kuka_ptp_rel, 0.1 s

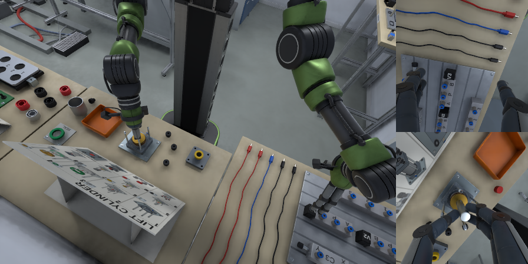R joints -26 5 89 6 -65 167, 474 -19 118, -15 -11 -98, -77 -60 19, 11, tips 0 -13 145, 12 15 147, -12 14 147. L joints 41 32 51 -27 -113 -45, 442 594 139, 0 0 -100, -100 0 0, 126, tips 0 75 145, 12 -74 147, -12 -74 147. Torso joints 845. Base. Camera 807 267 726, -56 -12 -82, -35 93 10

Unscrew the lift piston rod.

R: PTP_REL {A1 0.50, A2 0.45, A3 -0.73, A4 5.18, A5 -3.59, A6 -13.04}
R: GRIP(0.0)
R: SET_thumb({thumb_x 0.0, thumb_y 4.9, thumb_z -1.9})
R: SET_index({index_x 0.0, index_y -4.3, index_z -1.6})
R: SET_middle({middle_x 0.0, middle_y -4.3, middle_z -0.9})
L: PTP_REL {A1 -0.01, A2 -0.03, A3 0.07, A4 -0.01, A5 -0.03, A6 -0.01}
